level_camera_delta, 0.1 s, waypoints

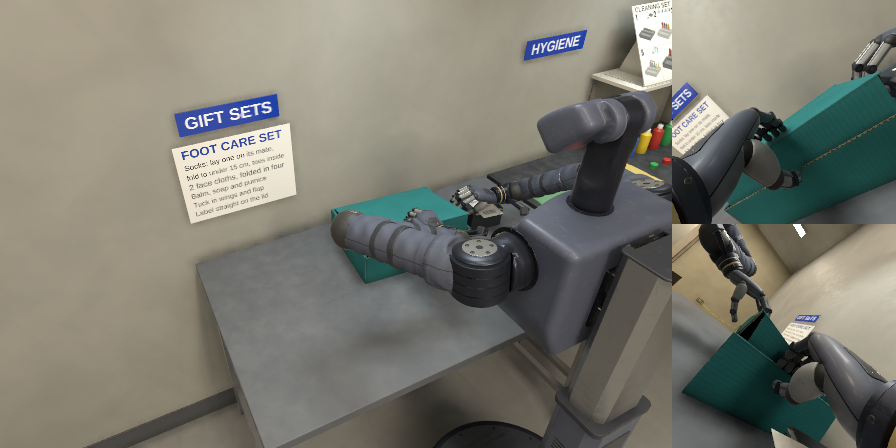R 376 908 1313, -79 59 -16, -56 -80 -23, 20, tips 15 29 124, 21 64 125, 4 65 125, -12 65 122, -27 67 109. L 230 868 1163, -21 82 54, 29 57 -76, 68, tips 15 -6 124, 21 -89 125, 4 -89 125, -13 -87 122, -27 -90 109. Base. Camera 1809, -2 58 81, 100 3 0

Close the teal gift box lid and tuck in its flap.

R500512500500500497484t500500500i499495500m501490496r500500500l500500500 L500507498496500498499t500501500i500501500m501501500r500498500l500500500 B500500500
